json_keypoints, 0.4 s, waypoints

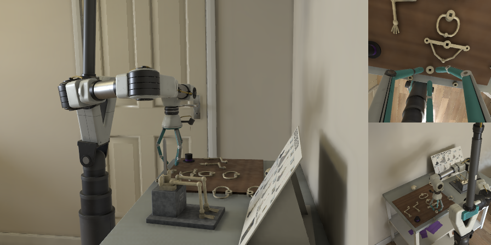R 376 -4 56, 0 0 -100, -24 -97 0, 38, tips 0 -26 199, 22 13 199, -22 13 199. Camera 897 -1583 485, -28 95 -16, 96 28 -3
{"arm": {"points": [376.2, -3.9, 176.3, 383.3, 24.1, 56.3, 369.2, -32.5, 56.4], "thumb": [0.0, -25.7, 199.4], "index": [22.1, 12.7, 199.2], "middle": [-22.1, 13.0, 199.3]}}

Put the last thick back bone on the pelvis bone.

{"arm": {"points": [376.9, -4.8, 141.6, 383.9, 22.8, 21.6, 369.5, -33.1, 21.7], "thumb": [0.0, -26.6, 199.5], "index": [21.6, 12.7, 199.1], "middle": [-21.6, 12.7, 199.2]}}
